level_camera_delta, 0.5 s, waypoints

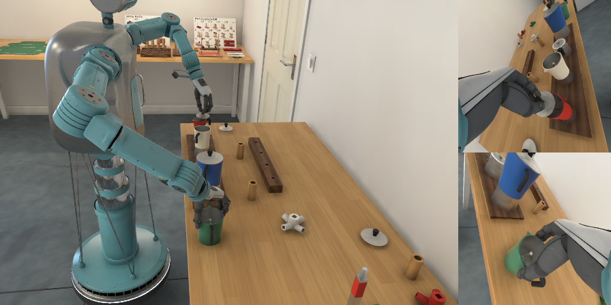R -23 656 801, 0 100 0, 70 0 72, 74, tips 16 2 124, 21 91 125, 4 90 125. L -87 570 1436, 0 100 1, -70 0 72, 10, tips 15 -33 124, 21 -59 125, 4 -56 125. Base. Camera 1532, 2 48 88, 100 -5 0

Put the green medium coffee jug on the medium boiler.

R500500500500500500482t500513501i500492501m500496500 L487503496499497501490t499490497i500505498m500505498 B500500500
